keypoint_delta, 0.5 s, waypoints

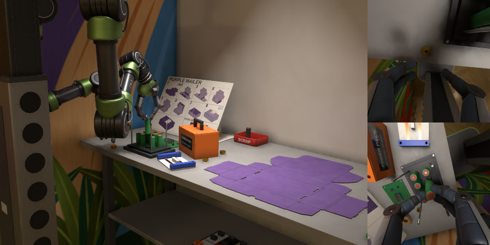R -143 332 1564, -2 100 -1, -87 -2 -50, 10, tips 0 -13 144, 12 12 146, -12 16 146. L -313 428 1590, -1 100 -1, 70 0 -71, 50, tips 0 34 146, 12 -33 147, -12 -33 147. Base. Camera 1285, 0 22 98, 100 -1 0

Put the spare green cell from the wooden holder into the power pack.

R503549499486500495502500505t500513494i500491496m500486494 L500500500497500503503500497t500501500i500500500m500500500
